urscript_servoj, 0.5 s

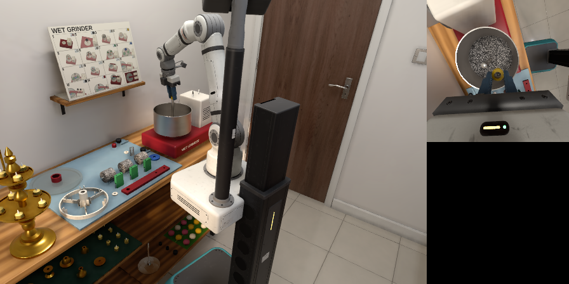R joints 8 18 103 -12 59 92, 545 -109 1085, -1 -17 -98, -100 6 0, 25. Torso joints 522. Base. Camera -656 809 1611, 62 -64 -46, -69 -72 6
servoj([0.1429, 0.3059, 1.8040, -0.2059, 1.0307, 1.5977])
rq_move(198)
set_torso([0.522])
set_base([0.000, 0.000, 0.0000])

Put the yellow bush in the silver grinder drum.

servoj([0.1705, 0.3780, 1.6902, -0.2057, 1.0626, 1.5628])
rq_move(255)
set_base([0.000, 0.000, 0.0001])
